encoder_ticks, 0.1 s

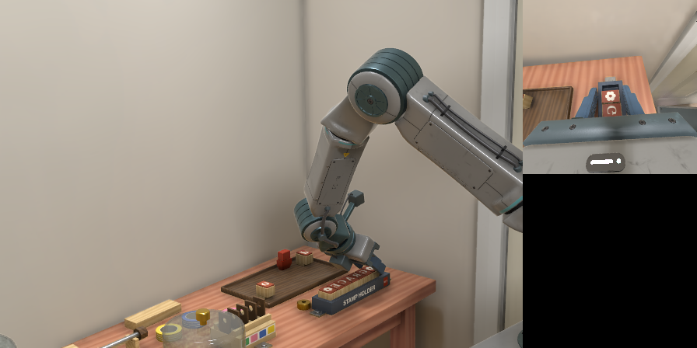R joints -32 46 -27 109 133 -44 135, 554 -72 49, 9 -76 -64, -99 -12 0, 42. Torso joints 479. Camera -575 1154 686, 74 -62 -25, -65 -76 -3
1679,2571,1744,3293,3557,1547,3582,42,479

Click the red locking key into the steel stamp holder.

1679,2546,1744,3297,3553,1535,3563,42,479
